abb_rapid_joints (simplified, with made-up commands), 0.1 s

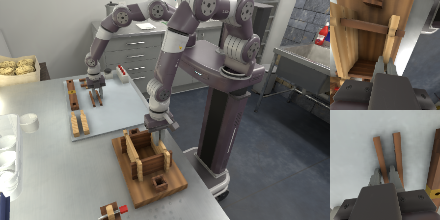R joints 20 66 21 61 0 31 -104, 511 -355 22, 0 0 -100, 100 -10 0, 26. L joints 3 32 37 92 -2 19 -97, 426 211 115, -1 1 -100, -100 10 1, 11. Torso joints 800. Base. Camera 714 712 673, -43 -69 -58, -86 50 4
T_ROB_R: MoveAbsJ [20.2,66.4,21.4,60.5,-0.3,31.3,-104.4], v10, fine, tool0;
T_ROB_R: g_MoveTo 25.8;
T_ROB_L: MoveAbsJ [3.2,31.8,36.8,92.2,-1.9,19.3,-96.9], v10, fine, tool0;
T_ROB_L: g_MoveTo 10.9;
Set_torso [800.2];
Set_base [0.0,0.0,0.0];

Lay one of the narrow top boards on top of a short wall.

T_ROB_R: MoveAbsJ [20.0,66.2,21.6,60.8,-1.0,30.6,-103.7], v20, fine, tool0;
T_ROB_R: g_MoveTo 0.0;
T_ROB_L: MoveAbsJ [3.2,31.9,36.8,92.2,-1.6,19.5,-97.2], v10, fine, tool0;
T_ROB_L: g_MoveTo 0.0;
Set_base [-0.1,-0.2,0.0];
